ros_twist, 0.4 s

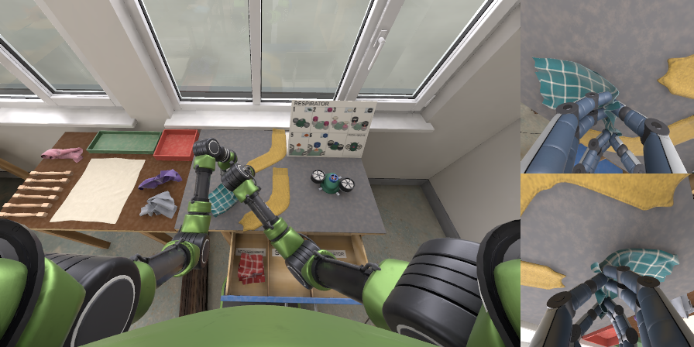R 513 87 853, 13 20 -97, -81 59 1, 0, tips 0 -9 145, 12 3 146, -12 3 147. L 563 139 851, -12 -2 -99, 63 -78 -6, 0, tips 0 10 144, 12 -2 146, -12 -2 146. Base. Head 0 57. Camera 104 1 1601, 54 0 -84, 0 -100 0

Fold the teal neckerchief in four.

right_twist: {linear: {x: -0.014, y: 0.023, z: 0.068}, angular: {x: 0.00, y: -0.02, z: 0.21}}
right_gripper: {position: 0.000}
right_thumb: {thumb_x: 0.000, thumb_y: 0.000, thumb_z: 0.000}
right_index: {index_x: 0.000, index_y: 0.000, index_z: 0.000}
right_middle: {middle_x: 0.000, middle_y: 0.000, middle_z: 0.000}
left_twist: {linear: {x: -0.029, y: 0.036, z: 0.070}, angular: {x: -0.03, y: -0.03, z: 0.26}}
left_gripper: {position: 0.000}
left_thumb: {thumb_x: 0.000, thumb_y: 0.000, thumb_z: 0.000}
left_index: {index_x: 0.000, index_y: 0.000, index_z: 0.000}
left_middle: {middle_x: 0.000, middle_y: 0.000, middle_z: 0.000}
cmd_vel: {linear: {x: 0.000, y: 0.000}, angular: {z: 0.000}}
head: {pan: 0.00, tilt: 0.00}
